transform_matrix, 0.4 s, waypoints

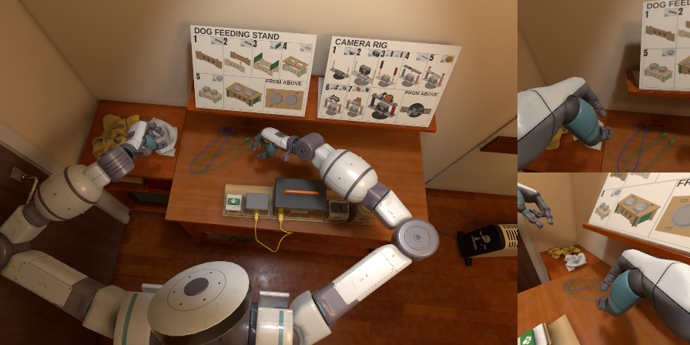R 740 -96 976, -17 48 -86, 82 55 14, 5, tips 21 40 153, 24 76 155, 9 54 93. L 716 262 1084, 31 -41 -86, -91 -39 -14, 11, tips 22 -36 153, 23 -80 155, 9 -54 93. Base. Camera 160 -134 2181, 38 2 -93, 7 -100 1
right matrix: -0.543 0.822 -0.174 0.740 0.681 0.552 0.482 -0.096 0.492 0.143 -0.859 0.976; gripper: 0.005; thumb: 0.021 0.040 0.153; index: 0.024 0.076 0.155; middle: 0.009 0.054 0.093
left matrix: 0.274 -0.911 0.307 0.716 -0.824 -0.387 -0.413 0.262 0.495 -0.140 -0.857 1.084; gripper: 0.011; thumb: 0.022 -0.036 0.153; index: 0.023 -0.080 0.155; middle: 0.009 -0.054 0.093
base: 0.000 0.000 0.000

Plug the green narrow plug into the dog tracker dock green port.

right matrix: -0.522 0.811 -0.264 0.808 0.678 0.582 0.448 -0.110 0.517 0.055 -0.854 0.845; gripper: 0.011; thumb: 0.021 0.036 0.153; index: 0.023 0.080 0.155
left gripper: 0.014; thumb: 0.022 -0.034 0.153; index: 0.023 -0.082 0.155; middle: 0.009 -0.055 0.092
